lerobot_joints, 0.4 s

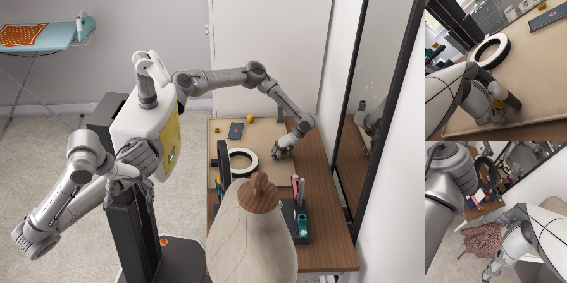R joints 125 147 -66 125 -47 113 158, 130 -426 571, -3 -23 -97, 76 63 -17, 104, tips 9 -10 133, 25 112 135, 7 113 135, -11 113 131. L joints 58 59 -85 73 118 -83 -136, 521 433 23, -1 0 -100, 88 47 0, 44, tips 14 -21 134, 25 -81 135, 7 -81 135, -11 -44 72. Torso joints 796. Base. Camera 588 -1190 1515, -19 73 -65, 98 22 -4
{"right_j1.pos": 124.8, "right_j2.pos": 146.7, "right_j3.pos": -66.3, "right_j4.pos": 125.4, "right_j5.pos": -46.5, "right_j6.pos": 113.1, "right_j7.pos": 158.0, "right_grip.pos": 100, "right_thumb_x.pos": 8.8, "right_thumb_y.pos": -10.0, "right_thumb_z.pos": 133.0, "right_index_x.pos": 24.9, "right_index_y.pos": 112.3, "right_index_z.pos": 134.9, "right_middle_x.pos": 6.5, "right_middle_y.pos": 112.7, "right_middle_z.pos": 135.3, "right_ring_x.pos": -11.4, "right_ring_y.pos": 113.1, "right_ring_z.pos": 131.3, "left_j1.pos": 57.9, "left_j2.pos": 59.5, "left_j3.pos": -85.5, "left_j4.pos": 73.5, "left_j5.pos": 117.7, "left_j6.pos": -83.1, "left_j7.pos": -135.6, "left_grip.pos": 43, "left_thumb_x.pos": 13.7, "left_thumb_y.pos": -20.5, "left_thumb_z.pos": 133.8, "left_index_x.pos": 25.4, "left_index_y.pos": -80.6, "left_index_z.pos": 135.2, "left_middle_x.pos": 6.6, "left_middle_y.pos": -81.1, "left_middle_z.pos": 135.1, "left_ring_x.pos": -10.7, "left_ring_y.pos": -43.7, "left_ring_z.pos": 71.5, "t1.pos": 795.5, "forward.pos": 0.0, "left.pos": 0.0, "turn_left.pos": 0.0}

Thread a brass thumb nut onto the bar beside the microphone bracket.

{"right_j1.pos": 124.8, "right_j2.pos": 146.7, "right_j3.pos": -66.3, "right_j4.pos": 125.4, "right_j5.pos": -46.5, "right_j6.pos": 113.1, "right_j7.pos": 158.0, "right_grip.pos": 100, "right_thumb_x.pos": 8.8, "right_thumb_y.pos": -9.9, "right_thumb_z.pos": 133.1, "right_index_x.pos": 24.9, "right_index_y.pos": 112.2, "right_index_z.pos": 134.9, "right_middle_x.pos": 6.5, "right_middle_y.pos": 112.7, "right_middle_z.pos": 135.4, "right_ring_x.pos": -11.4, "right_ring_y.pos": 113.0, "right_ring_z.pos": 131.4, "left_j1.pos": 57.7, "left_j2.pos": 59.2, "left_j3.pos": -85.4, "left_j4.pos": 73.0, "left_j5.pos": 117.5, "left_j6.pos": -83.0, "left_j7.pos": -135.8, "left_grip.pos": 43, "left_thumb_x.pos": 13.7, "left_thumb_y.pos": -19.6, "left_thumb_z.pos": 133.9, "left_index_x.pos": 25.4, "left_index_y.pos": -81.0, "left_index_z.pos": 135.0, "left_middle_x.pos": 7.1, "left_middle_y.pos": -80.9, "left_middle_z.pos": 135.2, "left_ring_x.pos": -10.7, "left_ring_y.pos": -43.7, "left_ring_z.pos": 71.8, "t1.pos": 795.5, "forward.pos": -0.1, "left.pos": 0.1, "turn_left.pos": 0.0}
